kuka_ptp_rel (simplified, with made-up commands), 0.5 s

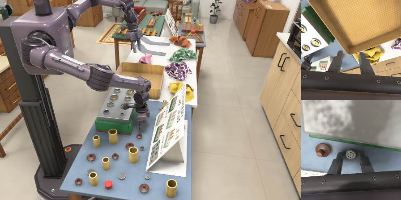R joints 78 21 -113 70 -60 -2 135, 520 -128 24, 0 0 -100, -11 99 0, 36. L joints 123 70 -118 111 -74 12 90, 483 307 306, 20 -17 -96, 66 76 0, 36. Torso joints 799. Base. Camera 537 -1143 937, 2 81 -58, 100 -1 3

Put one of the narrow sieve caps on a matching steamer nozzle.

R: PTP_REL {A1 -0.39, A2 -0.39, A3 -0.07, A4 -0.65, A5 0.15, A6 0.01, A7 -0.20}
R: GRIP(20.0)
